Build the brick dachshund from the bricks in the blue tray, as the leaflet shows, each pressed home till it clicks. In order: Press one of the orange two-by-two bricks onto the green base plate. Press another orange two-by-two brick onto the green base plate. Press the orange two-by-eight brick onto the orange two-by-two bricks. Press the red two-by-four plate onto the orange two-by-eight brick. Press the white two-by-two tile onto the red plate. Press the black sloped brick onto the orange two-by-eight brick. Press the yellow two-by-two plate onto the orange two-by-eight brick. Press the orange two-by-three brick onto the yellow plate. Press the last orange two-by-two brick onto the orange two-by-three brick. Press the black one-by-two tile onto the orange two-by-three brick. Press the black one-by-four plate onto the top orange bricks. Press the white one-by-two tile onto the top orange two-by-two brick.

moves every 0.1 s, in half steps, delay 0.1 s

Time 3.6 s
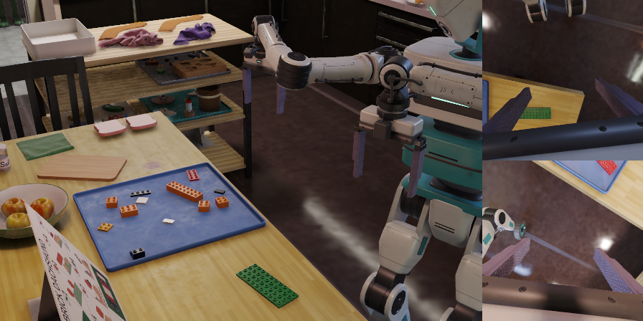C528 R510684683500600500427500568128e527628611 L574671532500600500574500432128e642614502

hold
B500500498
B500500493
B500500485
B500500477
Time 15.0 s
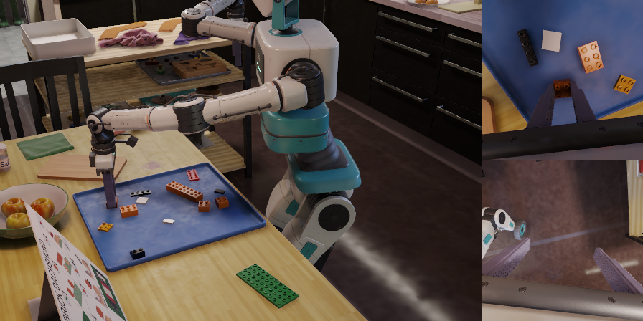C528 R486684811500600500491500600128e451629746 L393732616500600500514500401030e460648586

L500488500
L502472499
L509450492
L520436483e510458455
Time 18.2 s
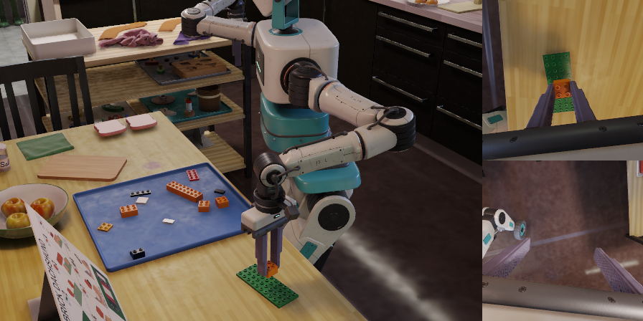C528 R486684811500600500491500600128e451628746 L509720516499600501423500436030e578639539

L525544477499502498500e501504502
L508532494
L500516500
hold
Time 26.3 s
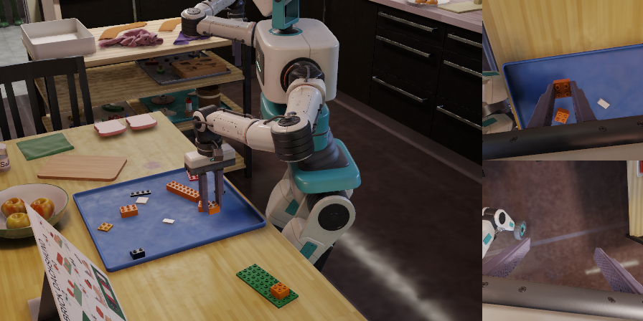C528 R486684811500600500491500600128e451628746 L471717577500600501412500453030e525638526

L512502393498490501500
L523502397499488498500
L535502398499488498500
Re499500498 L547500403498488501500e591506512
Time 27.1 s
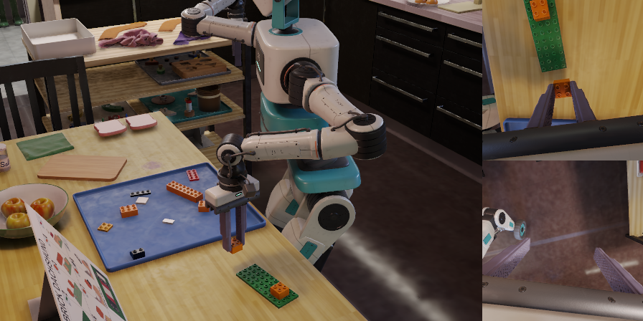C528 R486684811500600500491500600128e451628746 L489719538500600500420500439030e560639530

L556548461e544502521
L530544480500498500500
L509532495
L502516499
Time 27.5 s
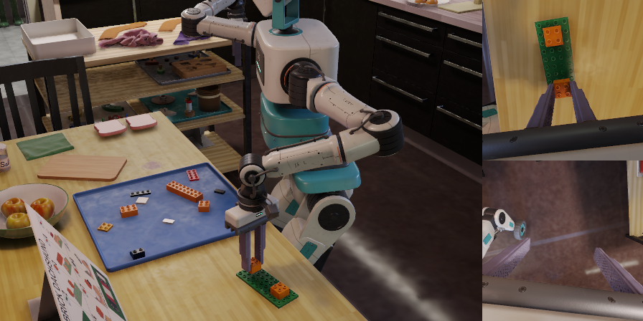C528 R487684811500600500491500600128e451628746 L498728531500600501422500437030e570639534

L500504500
L500500500
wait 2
L501502502
L503506503
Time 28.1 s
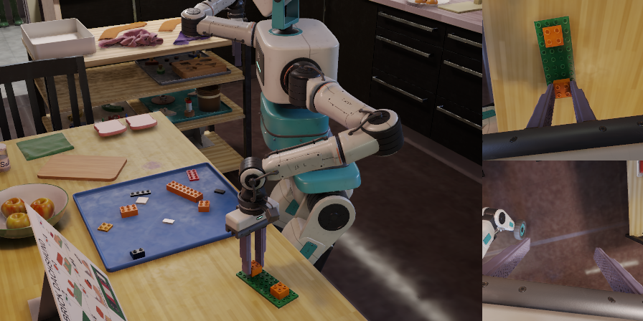C528 R486684811500600500491500600128e451628746 L498729531500600500422500437030e570639534

L503510500
L500512500
L500516500
L501518502
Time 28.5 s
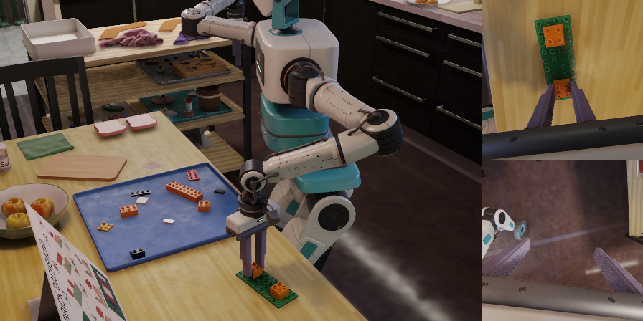C528 R486684811500600500491500600128e451628746 L498731531500600500422500437030e570638534

L503520500
hold
hold
L503508500
L503502500500500500516
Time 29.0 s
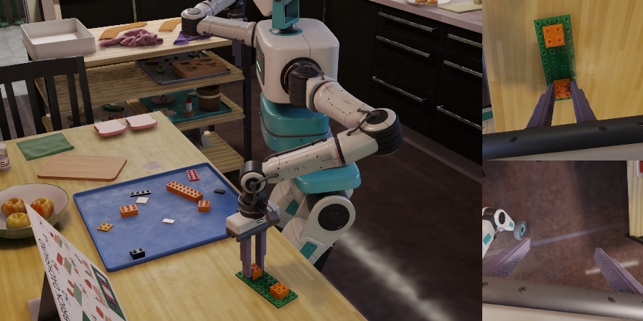C528 R487684811500600500491500600128e451628746 L498731531500600500422500437030e569638533

L503500500
hold
hold
L498498501
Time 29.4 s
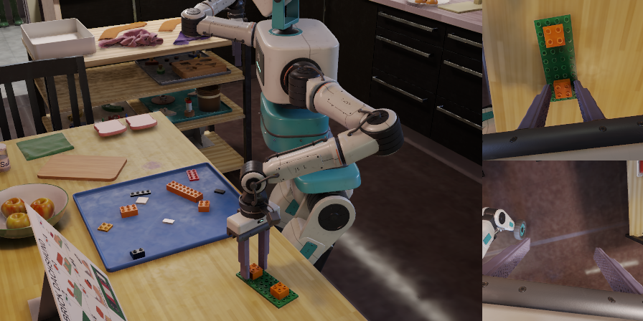C528 R486684811500600500491500600128e451629746 L499731531500600500422500437046e570638534

L498486501
L498470504
L491452518e505506503
L481440537e496506498
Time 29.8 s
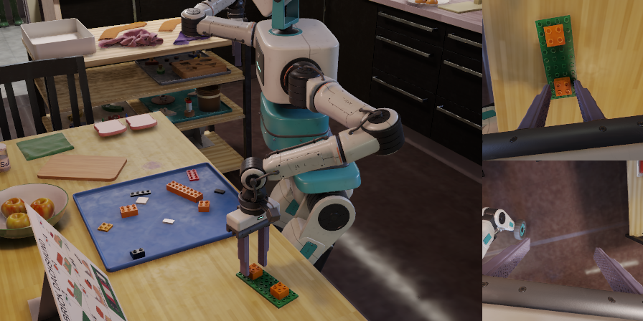C528 R486684811500600500491500600128e451628746 L499728531500600500422500437046e571638534

L467450564500496500500e474502488
L455472587e447500477
L450488596500494497500e425502469
L449496598502494499500
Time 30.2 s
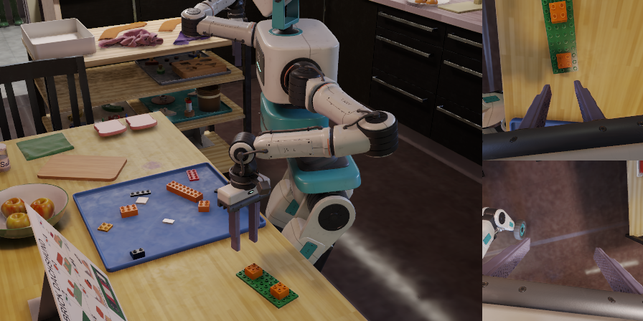C528 R487684811500600500491500600128e451628746 L492718544499600500424499436046e565639532

L447498599500494500500
L449498601500494500500
L450498599503492500500
L449498598503492500500
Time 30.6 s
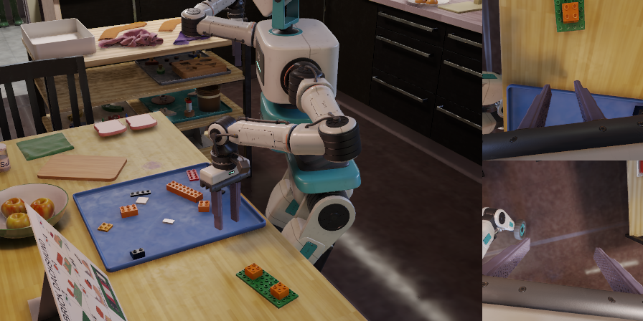C528 R486684811500600500491500600128e451628746 L480717566500600499427499432046e542638526

L449498598501494502500e370496513
L450498599501494502500e370492525
L447498599503492500500e373492538
L447498599503492500500
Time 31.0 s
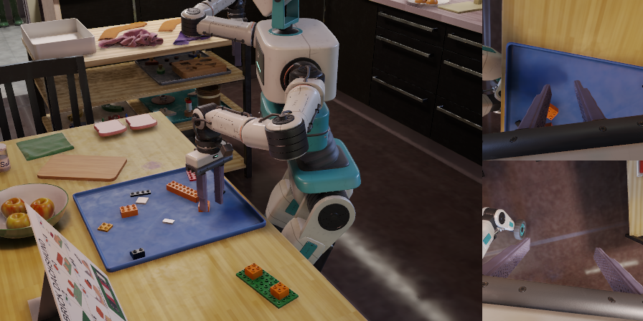C528 R486684811500600500491500600128e451628746 L469717588500600499430499428046e514637529

L450498599501494502500
L450498599501494502500
L447500599501494502500
L450506596500496500500e413500580
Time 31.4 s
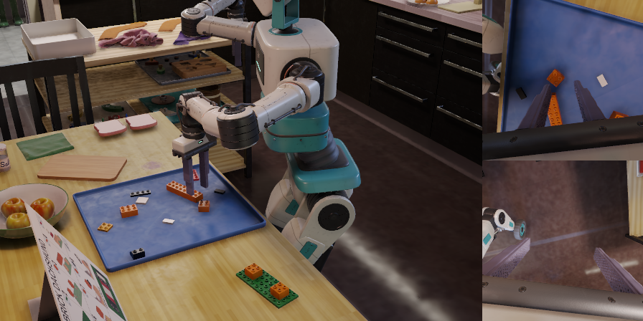C528 R486684811500600500491500600128e451628746 L456716612500600500435500424046e483638546

L457520586501496502500
L463534571
L476538543
L491532518
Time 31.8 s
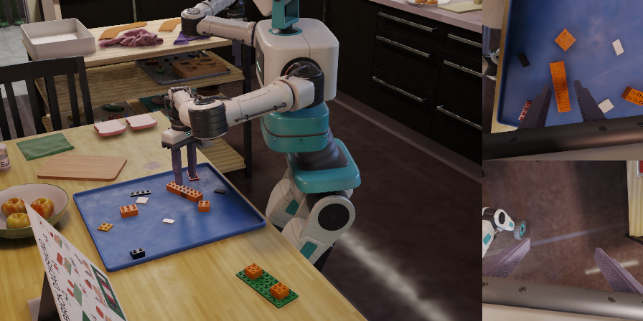C528 R486684811500600500491500600128e451628746 L448721628500600499437500423046e472640558

L498518504
hold
L499500498500500500500
hold
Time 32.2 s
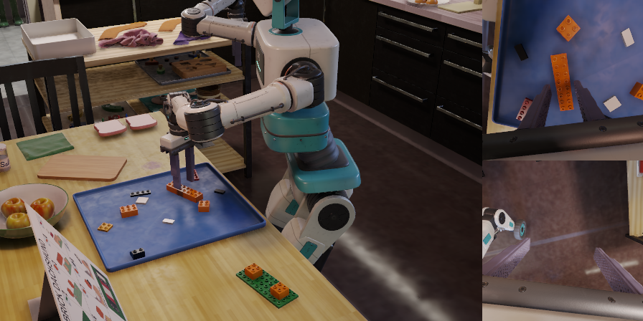C528 R486684811500600500491500600128e451628746 L447725631500600500437500423046e470642561

hold
L500506500
L500514500
L500524497
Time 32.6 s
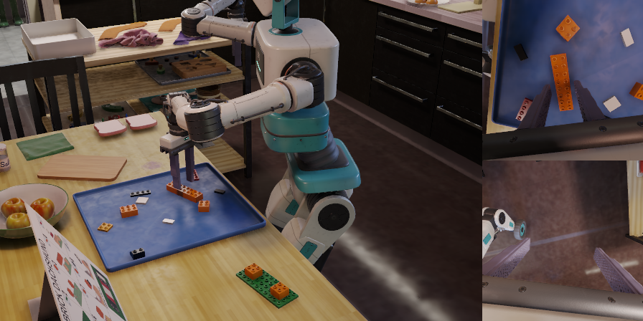C528 R486684811500600500491500600128e451628746 L447726630500600500437500423046e470643561

L500530497
L500526500
L500516500
L500508500
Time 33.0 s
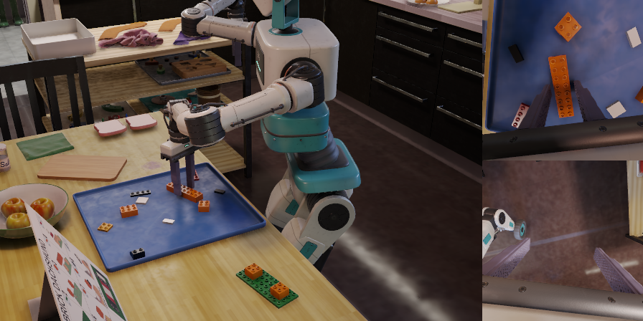C528 R486684811500600500491500600128e451628746 L447731630500600500437500423046e470646561

hold
hold
L500500500500500500460
L500500500500500500460
L500500500500500500460
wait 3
